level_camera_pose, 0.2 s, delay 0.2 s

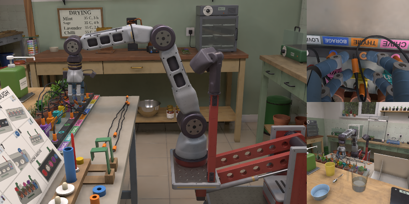R -355 407 1342, -5 100 7, 5 7 -100, 29, tips 18 -22 147, 18 22 146, -18 18 147, -18 -18 147. Base. Camera 1295, -1 30 95, 100 2 0
R411602586495600507505507400029t500500500i500500500m500500500r500500500 B500500500

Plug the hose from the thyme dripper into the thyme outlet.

R411601586496600508505508400029
